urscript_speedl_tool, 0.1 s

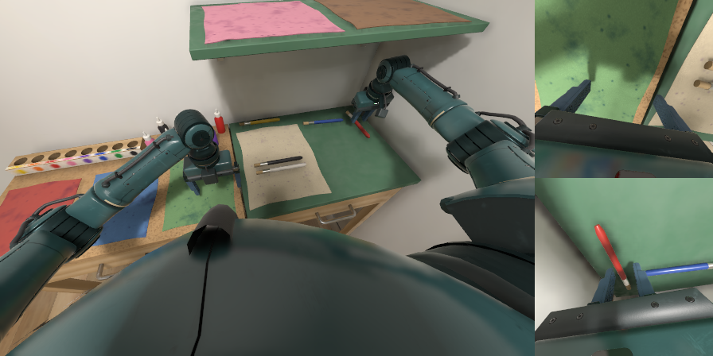R 354 422 589, 5 96 29, -99 9 -14, 33. L -145 440 286, 0 100 0, 97 0 22, 110. Base. Head -13 54. Camera 1269, 0 81 59, 100 0 0

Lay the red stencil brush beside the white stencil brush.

speedl(in_tool([-0.005, -0.023, 0.008, -0.03, 0.00, -0.14]), a=5) # right
rq_move(179) # right
speedl(in_tool([0.000, 0.000, 0.000, 0.00, 0.00, 0.00]), a=5) # left
rq_move(0) # left
set_base([0.000, 0.000, 0.00])
set_head([0.00, 0.00])
